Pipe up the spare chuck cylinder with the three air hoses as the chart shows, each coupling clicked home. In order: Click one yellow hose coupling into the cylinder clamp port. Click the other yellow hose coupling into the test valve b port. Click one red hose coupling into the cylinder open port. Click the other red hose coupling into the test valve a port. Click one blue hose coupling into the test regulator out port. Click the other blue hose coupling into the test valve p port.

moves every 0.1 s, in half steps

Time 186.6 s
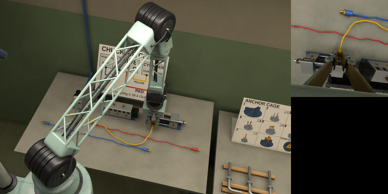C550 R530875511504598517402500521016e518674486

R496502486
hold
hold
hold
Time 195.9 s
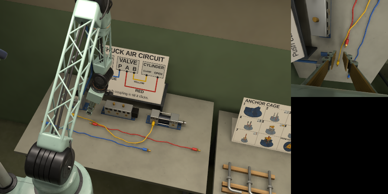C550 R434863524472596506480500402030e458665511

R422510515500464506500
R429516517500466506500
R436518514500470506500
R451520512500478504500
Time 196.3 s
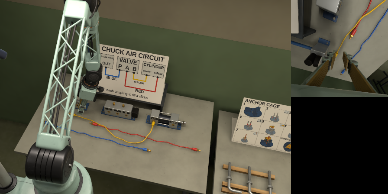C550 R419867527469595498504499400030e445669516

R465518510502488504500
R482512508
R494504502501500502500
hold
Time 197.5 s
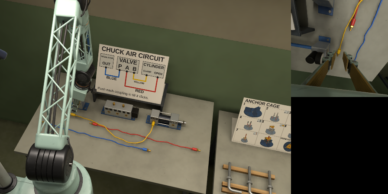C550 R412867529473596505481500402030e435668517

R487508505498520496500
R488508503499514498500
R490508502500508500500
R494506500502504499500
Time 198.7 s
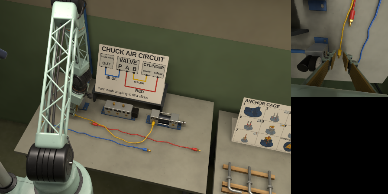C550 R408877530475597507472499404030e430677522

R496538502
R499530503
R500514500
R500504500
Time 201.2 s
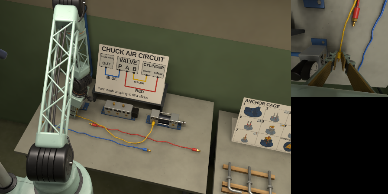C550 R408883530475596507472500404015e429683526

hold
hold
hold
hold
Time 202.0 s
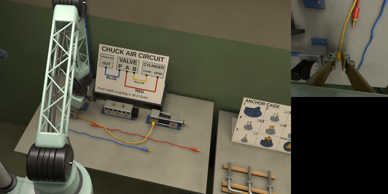C550 R408883530475596507472500404015e429683526

R501480493500504500500
R505458487500510500500
R512438482500520500500
R519434477500530500500
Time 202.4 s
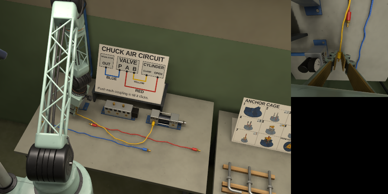C550 R410873527476596511461501408015e430675521

R535438475498534501500
R551448472498534501500
R565468475497534499500
R572484476497536499500
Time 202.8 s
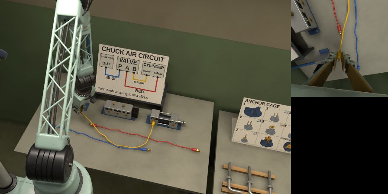C550 R421863521479596516438500421015e438664514

R578494478497536499500
R580498479499536498500
R579500477499536498500
R578500480498536496500
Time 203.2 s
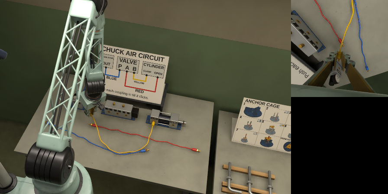C550 R438863517483596521419499441015e453664511

R578502480498536496500
R578502480498536496500
R580500479498534496500
R580500479498534496500
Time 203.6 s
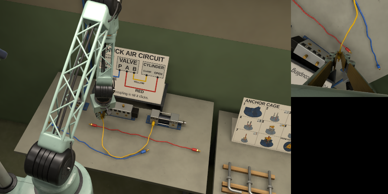C550 R456863512490597524407499464015e468664507

R580500479498536496500
R578500480498536496500
R579502482498538496500
R578506485498536496500
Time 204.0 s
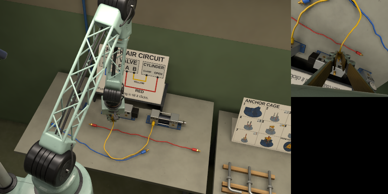C550 R473863508496597525400499491015e481664502

R573520493499536498500
R564532503499534498500
R546542516498530496500
R525544524498524496500
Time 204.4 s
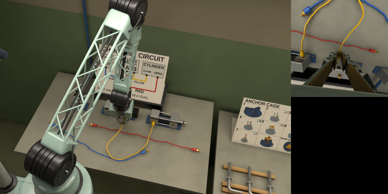C550 R485870509502597525401498515015e491670502

R511536521498516496500
R505526517500508496500
R499514509501504497500
hold
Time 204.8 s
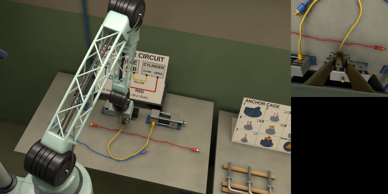C550 R486875512505597524402500521015e490676507

hold
hold
hold
hold
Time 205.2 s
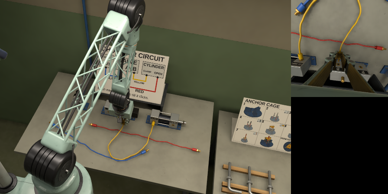C550 R486875512505597525402500521015e490677507

hold
hold
hold
hold
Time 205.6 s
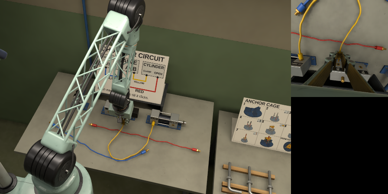C550 R486875512505597525402500521015e490677507

hold
hold
hold
hold
hold
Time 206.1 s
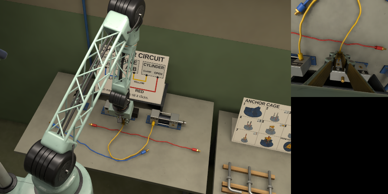C550 R486875512505597525402500521015e490677507

hold
hold
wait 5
R500500506
R501500513
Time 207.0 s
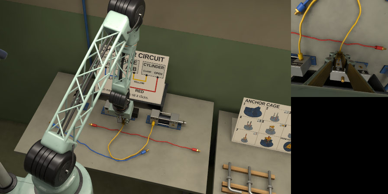C550 R486875513505597525402500521015e489677507

R503500516
R503498518
R503498516
R503500518
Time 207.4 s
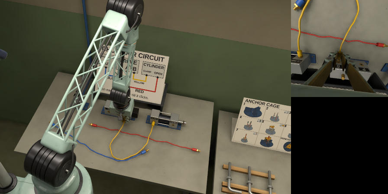C550 R486875516505597524402500521015e488676507

R505500517
R505500517
R506500524
R505500522
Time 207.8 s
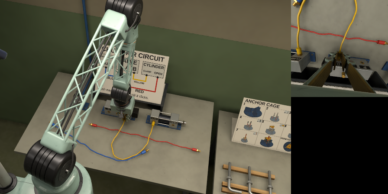C550 R487875519504597523402499521015e487675507

R506500524
R507500523
hold
R504500516
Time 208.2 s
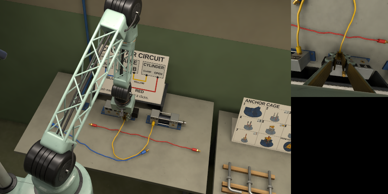C550 R487875521504597523402500521015e486675507

hold
hold
R503500507
R501500502506500498510
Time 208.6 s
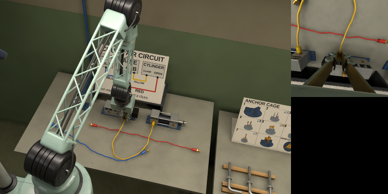C550 R487875521505597523402500521015e486675507

R501500497504500498500
R500500496
R498500496500500500496
hold
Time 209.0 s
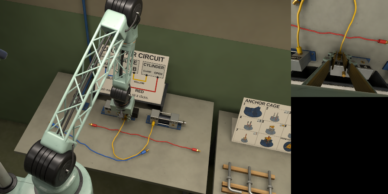C550 R487875520505597525402500521026e487675508

hold
hold
hold
hold
R498500490500500500492
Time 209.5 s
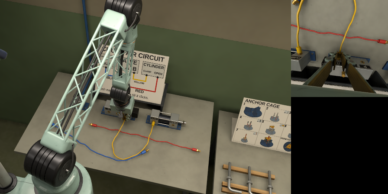C550 R487875520506597525402500521017e487675508

R496500480500500500492
R495500472498500501492
R492500466
R493500473
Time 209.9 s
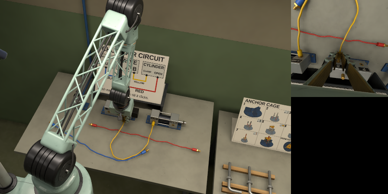C550 R486875516506597525402500521015e488676507

R495500478
hold
R500500496
hold
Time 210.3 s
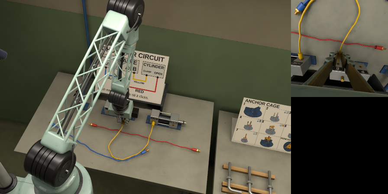C550 R486875513505597525402500521015e489676507

hold
hold
R500500506
R503500512
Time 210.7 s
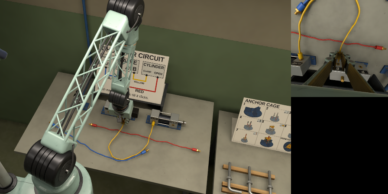C550 R486875513505597524402500521015e489676507

R504500516
R503500516
R503498516
R503498516
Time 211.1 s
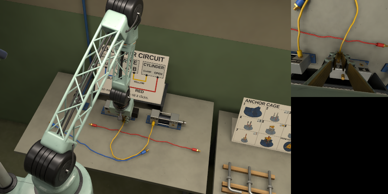C550 R486875517505597524402500521015e487676507

R505500517
R504500520
R505500522
R505498522
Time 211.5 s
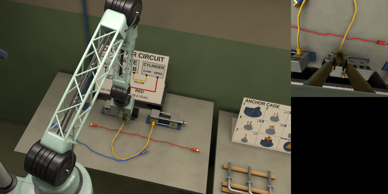C550 R487875519505597523402500521016e486675507

R506500524
R507500523
R504500516
hold
